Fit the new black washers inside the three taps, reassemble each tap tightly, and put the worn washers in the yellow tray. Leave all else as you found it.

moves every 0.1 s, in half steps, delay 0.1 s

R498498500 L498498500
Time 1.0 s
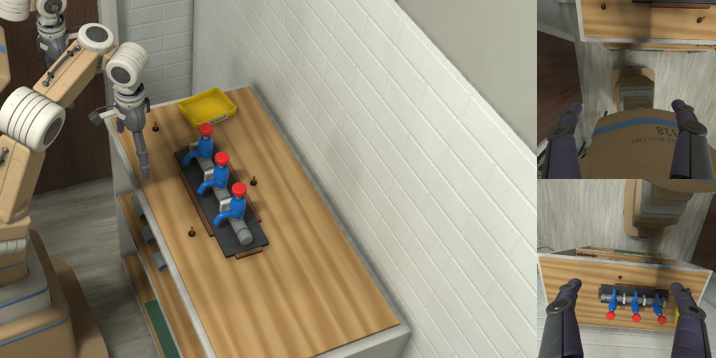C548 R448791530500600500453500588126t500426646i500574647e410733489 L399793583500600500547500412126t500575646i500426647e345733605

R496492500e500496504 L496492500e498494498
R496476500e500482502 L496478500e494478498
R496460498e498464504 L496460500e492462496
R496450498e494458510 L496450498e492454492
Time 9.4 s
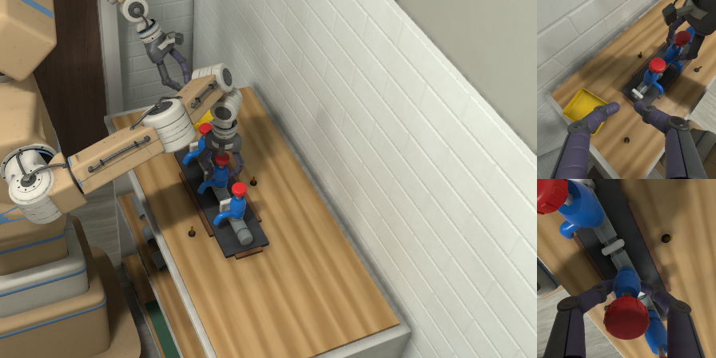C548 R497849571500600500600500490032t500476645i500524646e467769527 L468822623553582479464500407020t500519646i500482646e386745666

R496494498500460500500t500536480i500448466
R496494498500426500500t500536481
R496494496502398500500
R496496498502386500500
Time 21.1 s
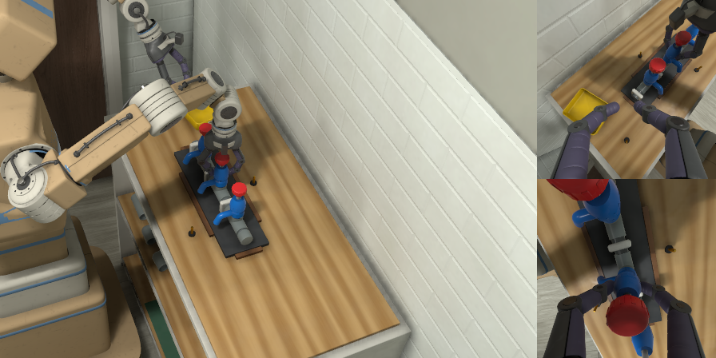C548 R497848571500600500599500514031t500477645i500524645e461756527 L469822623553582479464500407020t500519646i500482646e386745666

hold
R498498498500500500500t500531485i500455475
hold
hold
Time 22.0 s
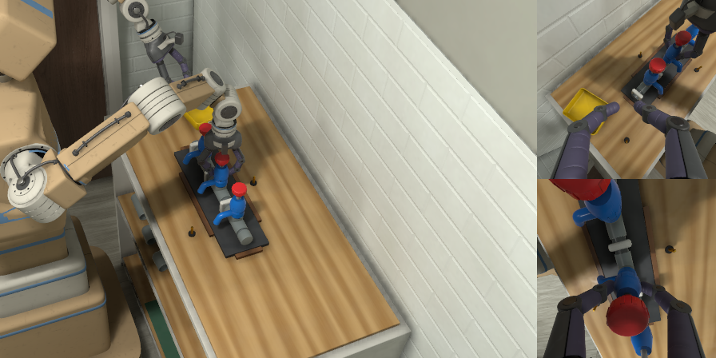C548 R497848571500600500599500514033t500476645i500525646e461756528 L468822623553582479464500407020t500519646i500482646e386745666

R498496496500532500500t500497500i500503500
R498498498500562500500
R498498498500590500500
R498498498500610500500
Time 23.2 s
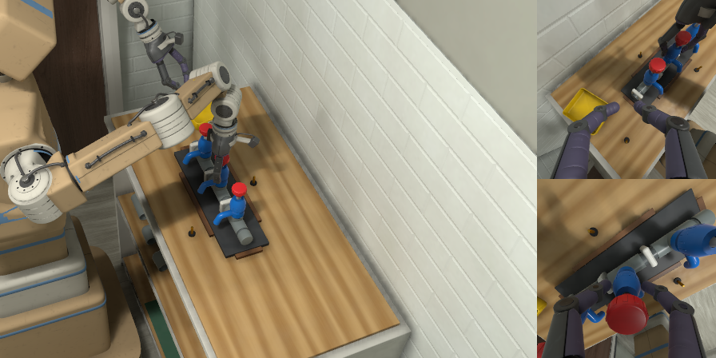C548 R497848571500600500468500405043t500470646i500530647e466766527 L468822623554582479464500407020t500519646i500482646e386745666

R496498496500616500500e496500506
R496496496500618500500e496500506
R496496498500618500500e498504506
R498498496500620500500e498504506
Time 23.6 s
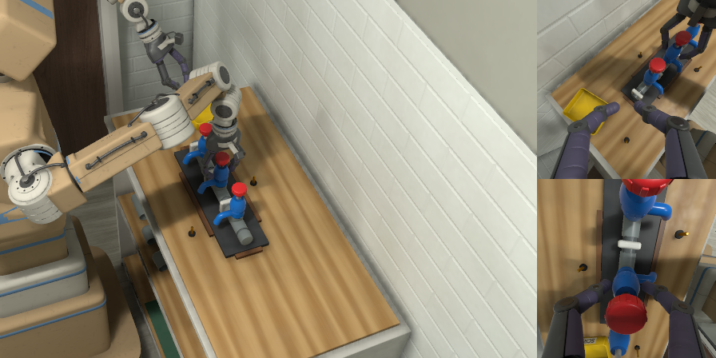C548 R497848571500600500412500452043t500470646i500530647e466766527 L468822623554582479464500407020t500519646i500482646e386745666

R496498496500620500500e498504506
R496498496500618500500e498504506
R498498498500616500500e498504506
R498498498500616500500e498506506
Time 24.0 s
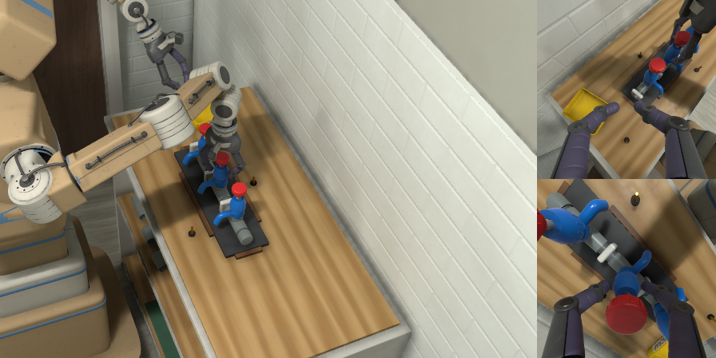C548 R497848571500600500412500547043t500470646i500530647e466766527 L468822623554582479464500407020t500519646i500482646e386745666

R496498496500616500500e498502504
R496498496500618500500e498502504
R498498496500618500500e498508508
R498498496500616500500e498508508
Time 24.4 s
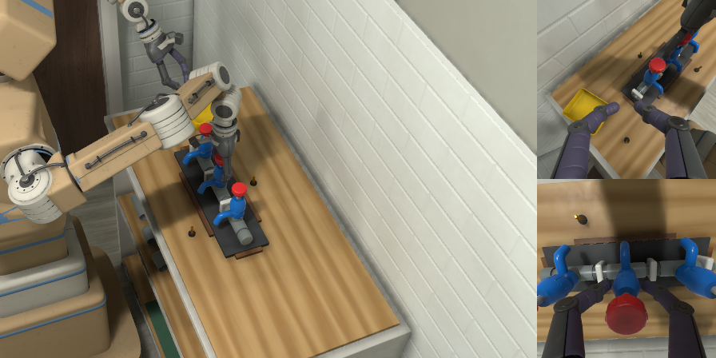C548 R497848571500600500478500598043t500470646i500530647e466766527 L468822623554582479464500407020t500519646i500482646e386745666

R496498498500616500500e500504502
R496498498500620498500e498502504
R498498496500618500500e498502504
R498496496500618500500
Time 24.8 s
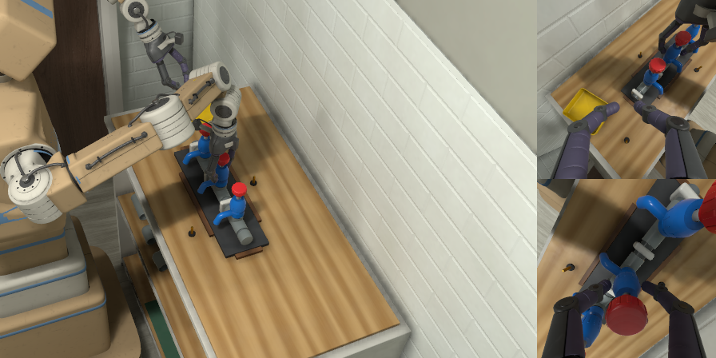C548 R497848571500600500560500580043t500470646i500530647e466766527 L468822623554582479464500407020t500519646i500482646e386745666

R498496496500608500500e500510506
R496498498500594500500
R496498498500560498500
R496500496500522500500
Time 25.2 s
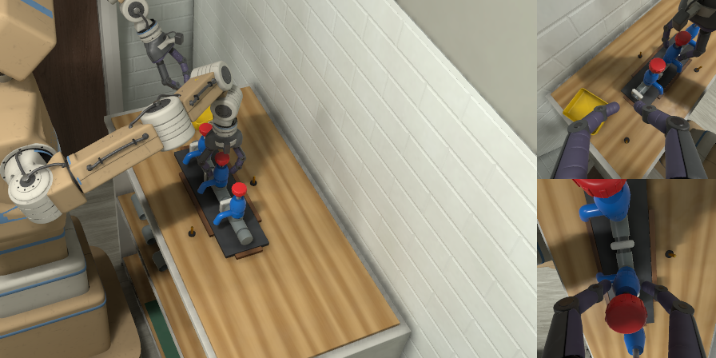C548 R497848571500600500598500519043t500470646i500530647e466767527 L468822623554582479464500407020t500519646i500482646e386745666

R498498496500504500500
hold
Rt500505500i500494500
hold
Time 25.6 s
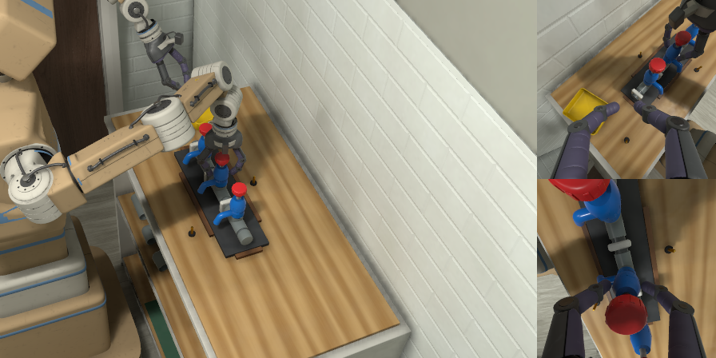C548 R497848571500600500599500514043t500470646i500530647e466768528 L468822623554582479464500407020t500519646i500482646e386745666

Rt500505500i500494500
R498498496500498500500t500501500i500499500
Rt500515495i500477492
R498498496500498500500t500530487i500458478
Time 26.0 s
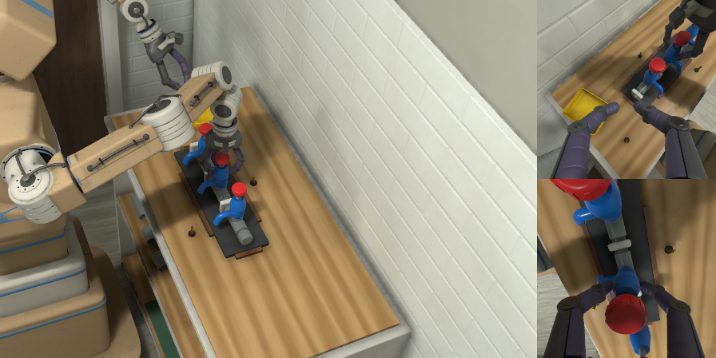C548 R497848571500600500599500515036t500473646i500526647e466768528 L468822623554582479464500407020t500519646i500482646e386745666

R496498496502492500500t500539478i500448464
R496496496502468500500i500449465
R498496496500438500500t500538479i500448465
R498496498500412500500
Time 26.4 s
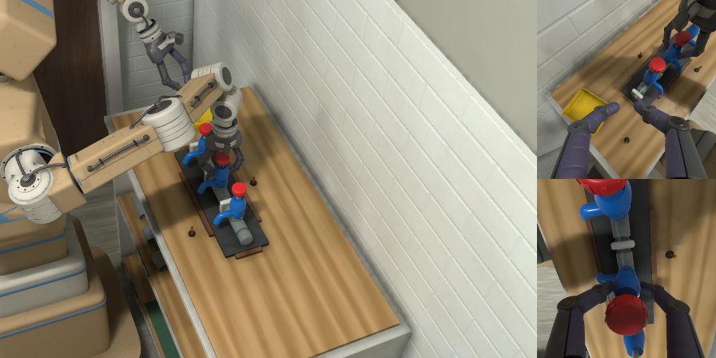C548 R497848571500600500595500532031t500476645i500523646e467768527 L468822623554582479464500407020t500519646i500482646e386745666

R498494498500396500500e490478502
R498494496500384500500
R498494496500382500500
R498494496500384500500e498500504
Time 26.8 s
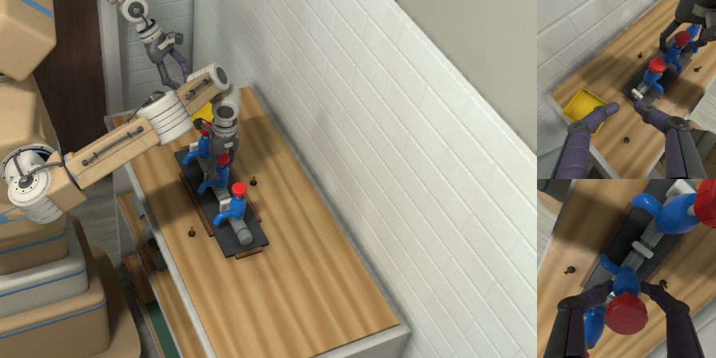C548 R497848571500600500546500589031t500476645i500524646e465763527 L468822623554582479464500407020t500519646i500482646e386745666

R498494496500384500500
R498494496500384500500e498504506
R496494496500384500500e498508508
R496494496500384500500
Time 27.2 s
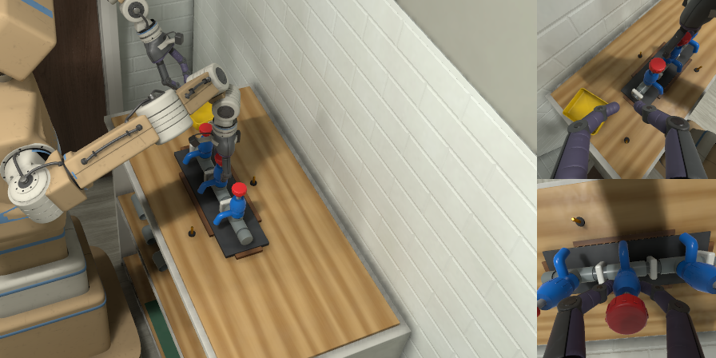C548 R497848571500600500463500593031t500476645i500524646e465762527 L468822623554582479464500407020t500519646i500482646e386745666

R498494496500386500500e496504510
R498494496500386500500e498508510
R496494496500384500500e498506508
R496494496500384500500e496502508
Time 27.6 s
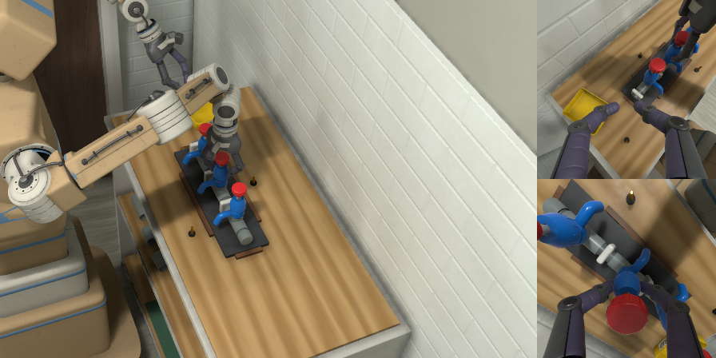C548 R497848571499600500406499534031t500476645i500524646e465763527 L468822623554582479464500407020t500519646i500482646e386745666

R498494496500384500500e496504508
R498494496500386500500e498506506
R498494496500384498500e498504506
R498494496500384498500e498502506
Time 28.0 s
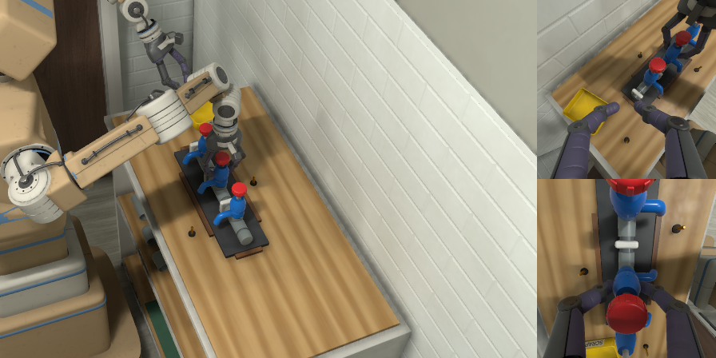C548 R497848571499600500413499451031t500476645i500524646e465763527 L468822623554582479464500407020t500519646i500482646e386745666

R498492496500384500500
R498494496500384500500e496500506
R498494496502384500500e500506504
R498492496502386500500e500504504
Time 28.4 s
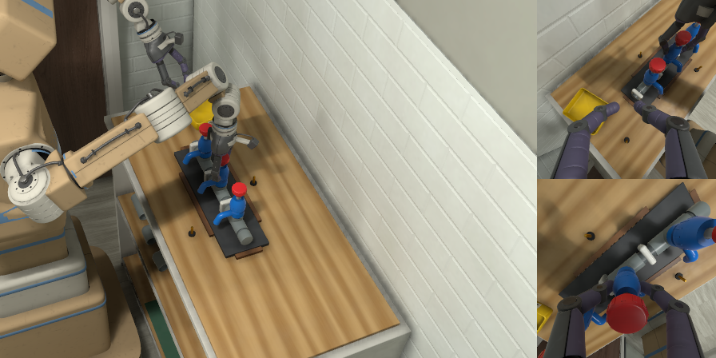C548 R497848571500600499479499402031t500476645i500524646e464762527 L468822623554582479464500407020t500519646i500482646e386745666

R498492496500382500500e498502504
R498492496500382500500e498502504
R498492496502384500500
R498492496502382500500
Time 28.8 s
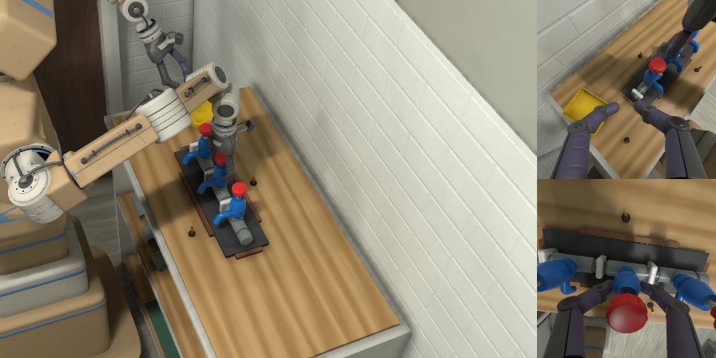C548 R497848571500600499559499419031t500476645i500524646e464762527 L468822623554582479464500407020t500519646i500482646e386745666

R498492496500384500500
R498492496500394500500
R498492496500404500500
R498492496500440500500
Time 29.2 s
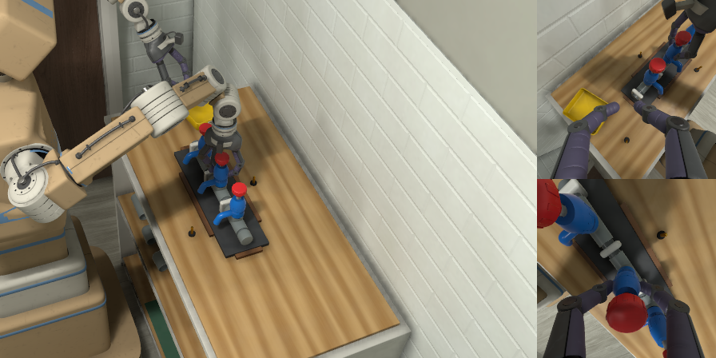C548 R497848571501600500599499488031t500476645i500523646e462758527 L468822623554582479464500407020t500519646i500482646e386745666

hold
hold
hold
hold
